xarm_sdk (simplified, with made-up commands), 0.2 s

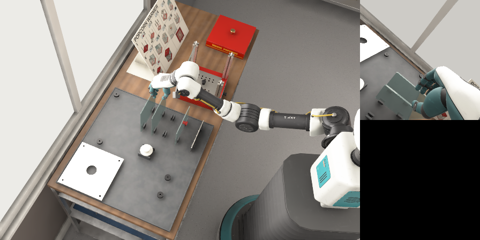R 689 -371 242, 3 0 -100, 97 -24 3, 22, tips 15 28 125, 21 65 125, 4 65 125, -13 66 122, -28 68 110. Base. Camera 667 549 1583, -5 -52 -86, -100 -4 8
arm.set_servo_cartesian([689.0, -370.7, 241.9, 178.4, -0.4, 76.2])
arm.set_gripper_position(197)
arm.move_thumb(14.5, 28.1, 124.5)
arm.move_index(21.2, 65.5, 125.5)
arm.move_middle(3.9, 65.2, 125.4)
arm.move_ring(-13.0, 65.7, 121.7)
arm.move_little(-28.0, 67.7, 109.5)
base.move(0.0, 0.0, 0.0)

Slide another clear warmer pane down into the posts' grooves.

arm.set_servo_cartesian([688.6, -371.6, 240.2, 178.4, -0.4, 76.2])
arm.move_thumb(14.5, 28.4, 124.1)
arm.move_index(20.7, 65.4, 125.5)
arm.move_middle(3.9, 65.3, 125.4)
arm.move_ring(-13.0, 65.4, 121.7)
base.move(-0.1, -0.2, 0.0)
